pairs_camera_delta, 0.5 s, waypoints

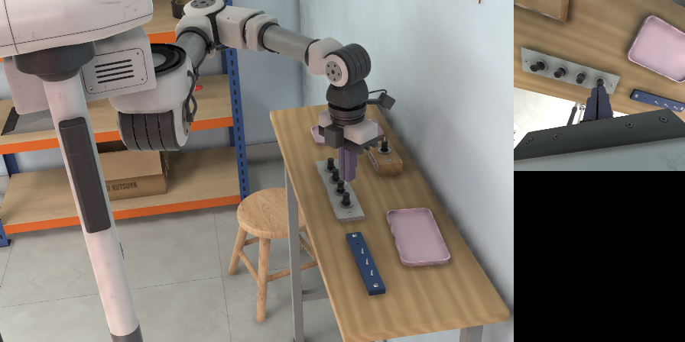R 175 5 1301, 8 85 52, 61 37 -70, 1. Base. Camera 1579, -7 -85 -52

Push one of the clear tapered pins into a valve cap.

position x=+0 y=+16 z=+9 rotation rx=+0.1 ry=+0.0 rz=+0.0 grip=-1 | base forward=+0 left=+0 turn_left=+0.0
